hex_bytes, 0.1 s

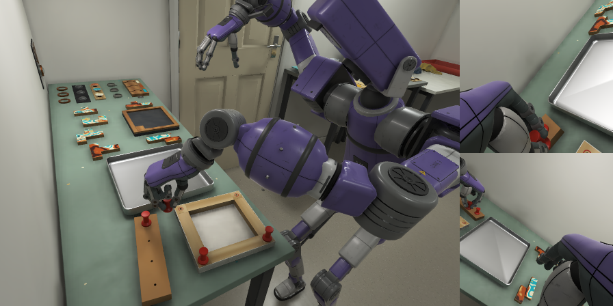R -10 204 823, 0 100 0, -85 0 -52, 96, tips 15 -12 123, 21 106 124, 4 106 125, -13 107 122. L -96 403 421, -1 100 0, 100 1 6, 4, tips 15 -35 124, 24 -53 125, 6 -55 125, -10 -42 58. Base. Camera 481, 5 53 85, 100 -10 0

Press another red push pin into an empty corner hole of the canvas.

80080080080080080000080080080080080080080080080080080080088A853801800800800FFF8067D27F37FB81C7FD8018147FC800800800800800800
